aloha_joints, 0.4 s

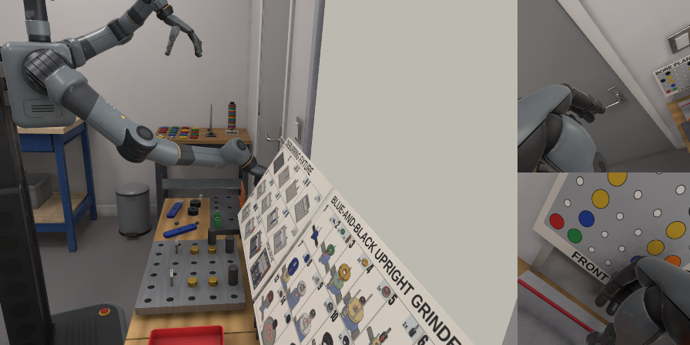R joints 40 29 -44 57 8 -47 64, 747 -270 897, 14 -6 -99, 94 -30 15, 31, tips 17 23 124, 26 70 125, 6 70 125, -13 40 67. L joints 101 57 -54 96 -100 99 -121, 512 33 1384, 0 0 -100, -100 0 0, 96, tips 17 13 122, 29 -106 123, 6 -107 125, -18 -107 121. Torso joints 779. Base. Camera 159 -1385 1412, 41 85 -32, 91 -42 4
[1.760, 0.994, -0.937, 1.681, -1.751, 1.725, -2.107, 1.00, 0.017, 0.013, 0.122, 0.029, -0.106, 0.123, 0.006, -0.107, 0.125, -0.018, -0.107, 0.121, 0.692, 0.507, -0.776, 0.988, 0.140, -0.818, 1.117, 0.32, 0.017, 0.023, 0.124, 0.026, 0.070, 0.125, 0.006, 0.070, 0.125, -0.013, 0.040, 0.067, 0.779, 0.000, 0.000, 0.000]

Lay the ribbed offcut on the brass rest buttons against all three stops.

[1.760, 0.994, -0.937, 1.680, -1.751, 1.725, -2.108, 1.00, 0.017, 0.013, 0.122, 0.029, -0.106, 0.123, 0.006, -0.107, 0.125, -0.018, -0.107, 0.121, 0.691, 0.499, -0.779, 0.967, 0.127, -0.801, 1.126, 0.32, 0.017, 0.022, 0.124, 0.026, 0.070, 0.125, 0.006, 0.070, 0.125, -0.013, 0.040, 0.066, 0.779, 0.000, 0.000, 0.000]
